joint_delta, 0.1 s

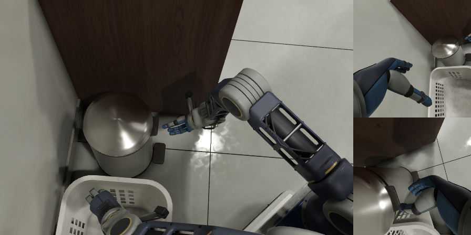R joints -4 78 -6 93 122 30 -3, 749 -48 362, 48 79 -39, 0 -44 -90, 38, tips 13 14 105, 18 64 105, 3 65 105, -10 65 102. L joints 21 5 -12 133 66 22 -92, 567 292 751, 0 0 -100, -100 0 0, 81, tips 13 10 103, 18 -89 104, 3 -89 105, -11 -90 102. Torso joints 259. Camera 373 321 1713, 26 -28 -92, -65 -75 5

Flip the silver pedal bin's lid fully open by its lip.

R494507518459470466542501t500500500i500500500m500500500r500500500
